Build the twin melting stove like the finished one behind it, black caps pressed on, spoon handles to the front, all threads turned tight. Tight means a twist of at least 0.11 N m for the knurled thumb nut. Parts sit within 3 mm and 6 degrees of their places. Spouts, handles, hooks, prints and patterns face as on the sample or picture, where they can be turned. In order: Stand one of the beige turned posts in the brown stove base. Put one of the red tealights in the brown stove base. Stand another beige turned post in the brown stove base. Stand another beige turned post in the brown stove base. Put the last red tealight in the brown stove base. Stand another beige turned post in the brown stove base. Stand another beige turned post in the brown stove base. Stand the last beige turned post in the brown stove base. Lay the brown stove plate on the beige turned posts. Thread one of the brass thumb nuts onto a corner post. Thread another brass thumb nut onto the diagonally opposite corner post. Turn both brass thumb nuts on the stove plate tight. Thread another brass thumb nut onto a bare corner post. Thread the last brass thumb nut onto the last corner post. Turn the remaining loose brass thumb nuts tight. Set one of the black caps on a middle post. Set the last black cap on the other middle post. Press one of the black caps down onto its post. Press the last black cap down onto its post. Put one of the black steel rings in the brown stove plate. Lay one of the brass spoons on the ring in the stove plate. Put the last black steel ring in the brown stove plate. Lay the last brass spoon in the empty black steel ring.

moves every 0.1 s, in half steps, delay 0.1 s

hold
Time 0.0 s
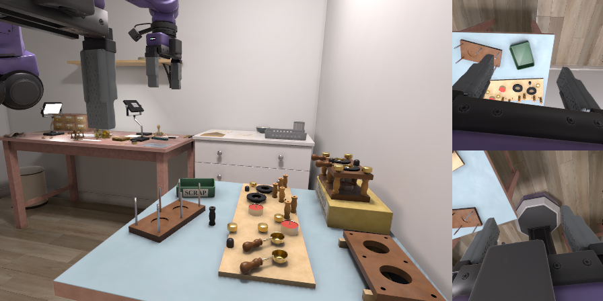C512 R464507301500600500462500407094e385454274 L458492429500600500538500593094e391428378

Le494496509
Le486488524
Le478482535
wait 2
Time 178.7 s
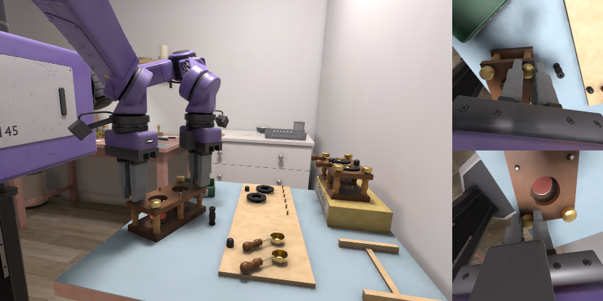C512 R456548366500600500581500442018e452458290 L487548389500600500564500423019e465473467

R500502500500644500500 L497502501498644499500
R500502500500644500500e463442542 L497502501499644502500e504540511
R500502500498642499500 L500502500499644502500
R500502500498642499500e456442552 L500502500499644502500
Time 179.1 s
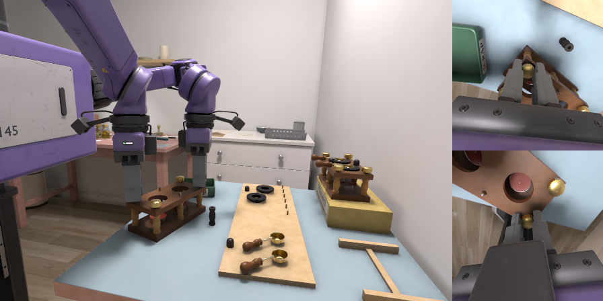C512 R456548366500600501516501401018e446448296 L486548389500600500490500400019e465479469

R500502500498644499500 L500502500500644500500
R500502500500636500500 L500502500498636499500e502538505
R500502500500600500500 L500502500498600499500
R500502500500558500500
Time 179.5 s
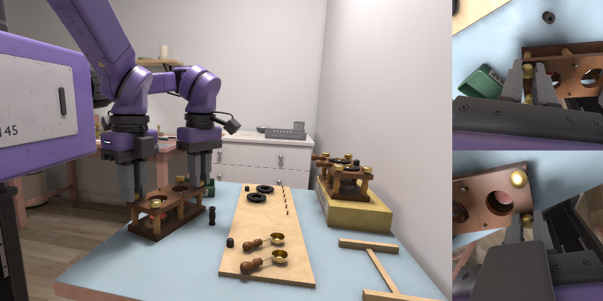C512 R456548366500600500442500418018e439439304 L486548389500600500423500436019e466484469

L499502502500522500500
hold
hold
hold
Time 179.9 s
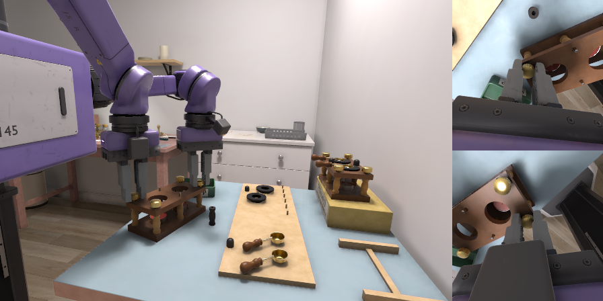C512 R456548366500600501423500436018e436437307 L486548389500600500409500457019e466487470

R500500500500498500510 L500502500500500500510
R500500500500498500509 L500502500500500500509
hold
R500500500
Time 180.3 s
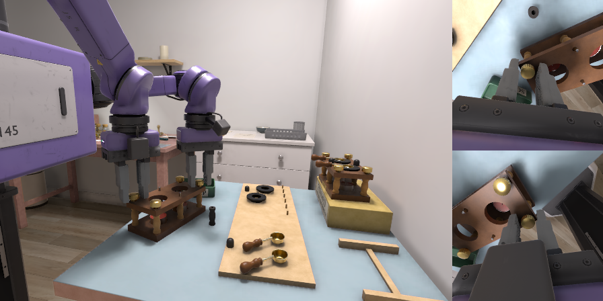C512 R456549366500600501423500436027e436437307 L486549389500600500409500458028e466487470

R500500500500474500500 L500498500500476500500
R500500500500434500500e530526470 L500498500500434500500
R500500500500392500500 L500498500502394501500
R500500500500368500500e550554444 L500500500501368503500e498470495
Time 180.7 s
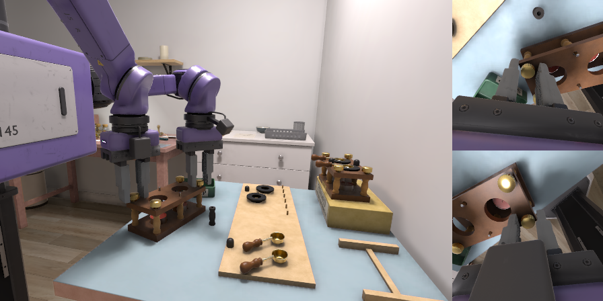C512 R456548366500600501436500423027e437438306 L486549389500600500418500443028e466486470

R501500498500358500500 L501500498501360503500
R500500500500358500500e549562448 L500500500500356500500
R500500500500358500500 L500500500500356500500e496466494
R500500500500358500500 L500500500501356498500
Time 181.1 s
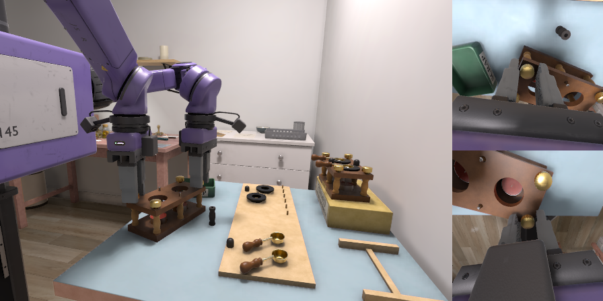C512 R456548366500600500497500400027e445446297 L486549389499600500470500405028e466481469

R500500500500356500500e536564460 L500500500500356500500e495466491
R500500500501356498500 L500500500502356501500
R500500500500356500500e531568466 L500500500500356500500e494464489
R500500500500356500500 L500498500500356500500
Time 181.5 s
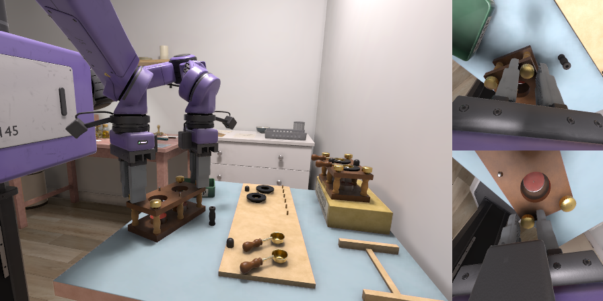C512 R456548366500600500575500434027e451456291 L486549389500600500555500417028e465475468

R500500500500356500500e526568472 L500498500500356500500e493462486
R500500500500358500500 L500500500499356502500
R498500499500358500500e519564478 L500500500501356503500e493460481
R500500500500358500500 L500500500502356501500
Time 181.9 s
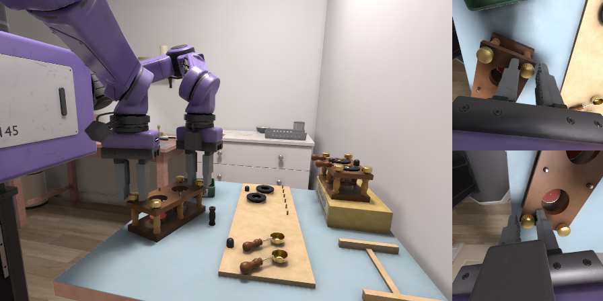C512 R456548366500600500600500507027e455467286 L486549389500600500598500480028e464469466

R500500500500356500500e515564483 L498500499502356501500e490456478
R500500500500356500500 L498500499500356500500
R500500500500356500500e512566484 L498500499500356500500
R500500500500356500500 L500498500500356500500e485450471
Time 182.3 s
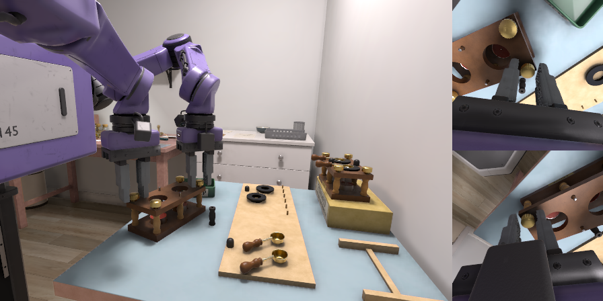C512 R456548366500600500573500569027e457476284 L486549389500600500588500547028e462461462

R500500500502356501500 L500498500500356500500
R500500500502356501500e505560494 L500498500500356500500e481450465
R500500500500380500500 L500500500500380500500
R500500500501422498500 L500500500500422500500
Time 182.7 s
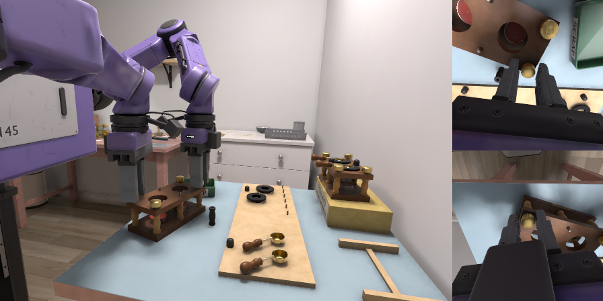C512 R456548366500600500493500600027e459486282 L486549389500600500520500598028e460453457

hold
hold
R500500500500498500482 L500500500500498500481
hold
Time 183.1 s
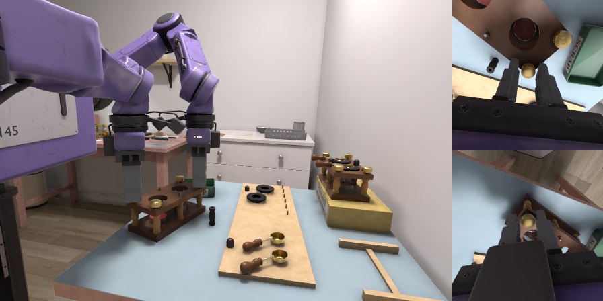C512 R456548366500600500469500595027e459490282 L486549389500600500495500600023e458450454

L500500500
hold
R498500499500524500500 L500500500500524500500
R498500499500564500500e499476502 L500500500500566500500e512528521
R498500499500606500500 L500500500500606500500
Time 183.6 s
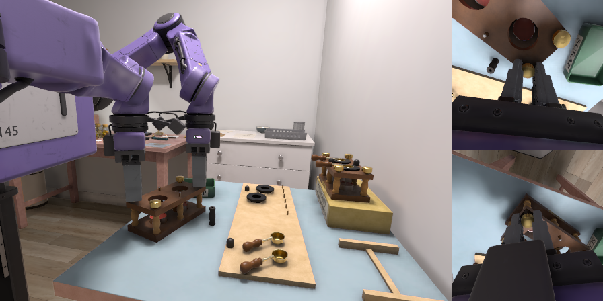C512 R456548366500600500474500597018e459489282 L486549389500600500500500600019e458450454

R498500499500630500500e496450505 L500500500500630500500e520552538
R500500500500640500500 L500500500500640500500
R500500500499642502500e493444510 L500500500500642500500e517556534
R500500500499644502500 L500500500500644500500
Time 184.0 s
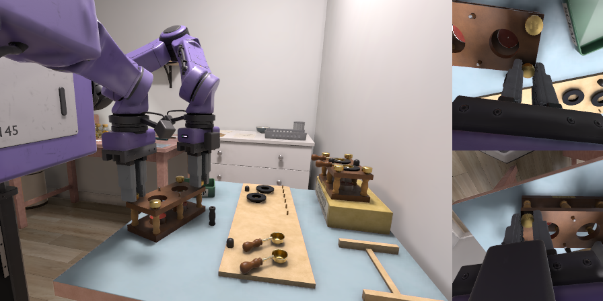C512 R456548366500600500541500591018e458482283 L486549389500600500563500577019e461456459

R500500500500644500500e488440512 L500500500500644500500
R500500500498644499500 L500500500498644499500
R500500500498644499500e485442517 L500500500498644499500e509548524
R500500500500644500500 L500500500498644499500
